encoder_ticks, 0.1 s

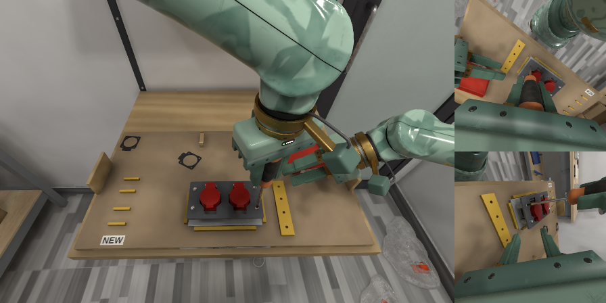R joints 80 67 -90 118 138 -49 38, 401 -142 122, -1 82 -57, -1 57 82, 42. L joints 139 -5 -115 103 149 -70 130, 350 -66 202, 1 1 -100, -40 92 0, 29. Torso joints 318. Base. Head 0 50. Camera 151 -1 500, 64 0 -77, 0 -100 0
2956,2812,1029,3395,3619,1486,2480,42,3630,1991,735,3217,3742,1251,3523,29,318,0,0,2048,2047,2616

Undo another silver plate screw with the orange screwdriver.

2956,2812,1029,3394,3619,1486,2480,42,3590,2012,778,3214,3711,1195,3385,0,318,0,0,2048,2047,2616
